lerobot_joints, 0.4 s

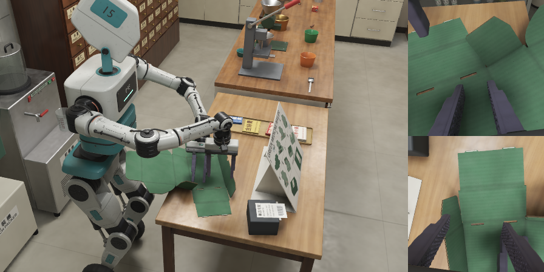R joints 90 19 -89 64 89 -90 -53, 578 -120 911, 1 1 -100, -99 -14 -1, 82. L joints 59 26 -78 91 80 -47 -26, 476 -77 820, 10 -69 -72, -99 -14 0, 37. Torso joints 342. Base. Camera 795 -1432 2033, -18 80 -58, 97 23 2
{"right_j1.pos": 89.7, "right_j2.pos": 18.6, "right_j3.pos": -88.7, "right_j4.pos": 63.5, "right_j5.pos": 89.5, "right_j6.pos": -90.2, "right_j7.pos": -53.2, "right_grip.pos": 64, "left_j1.pos": 59.2, "left_j2.pos": 25.9, "left_j3.pos": -77.9, "left_j4.pos": 91.5, "left_j5.pos": 80.5, "left_j6.pos": -47.4, "left_j7.pos": -26.5, "left_grip.pos": 29, "t1.pos": 342.2, "forward.pos": 0.0, "left.pos": 0.0, "turn_left.pos": 0.0}

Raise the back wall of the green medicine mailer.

{"right_j1.pos": 89.1, "right_j2.pos": 13.8, "right_j3.pos": -88.4, "right_j4.pos": 58.1, "right_j5.pos": 90.8, "right_j6.pos": -92.8, "right_j7.pos": -45.6, "right_grip.pos": 70, "left_j1.pos": 59.3, "left_j2.pos": 26.1, "left_j3.pos": -77.5, "left_j4.pos": 90.0, "left_j5.pos": 87.4, "left_j6.pos": -51.7, "left_j7.pos": -37.6, "left_grip.pos": 29, "t1.pos": 342.0, "forward.pos": -0.1, "left.pos": 0.1, "turn_left.pos": 0.0}
